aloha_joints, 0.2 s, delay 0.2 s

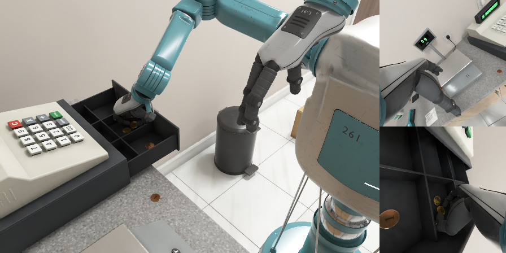R joints -30 111 16 105 65 -73 86, 430 -543 22, -27 -9 -96, 57 -82 -8, 10, tips 18 29 107, 18 63 108, 7 44 63. L joints 141 -4 -85 68 -87 97 -108, 466 -78 373, 0 0 -100, -100 0 0, 96, tips 15 12 123, 21 -106 124, 4 -106 125. Torso joints 279. Camera 814 126 652, -51 -56 -65, -74 67 0
[2.461, -0.067, -1.479, 1.183, -1.515, 1.685, -1.883, 1.00, 0.015, 0.012, 0.123, 0.021, -0.106, 0.124, 0.004, -0.106, 0.125, -0.525, 1.946, 0.281, 1.831, 1.131, -1.275, 1.497, 0.10, 0.018, 0.029, 0.107, 0.018, 0.063, 0.108, 0.007, 0.044, 0.063, 0.279]

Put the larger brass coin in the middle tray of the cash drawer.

[2.461, -0.067, -1.479, 1.183, -1.515, 1.685, -1.883, 1.00, 0.015, 0.012, 0.123, 0.021, -0.106, 0.124, 0.004, -0.106, 0.125, -0.533, 1.946, 0.281, 1.830, 1.126, -1.268, 1.504, 0.00, 0.018, 0.033, 0.105, 0.019, 0.058, 0.106, 0.007, 0.044, 0.063, 0.279]
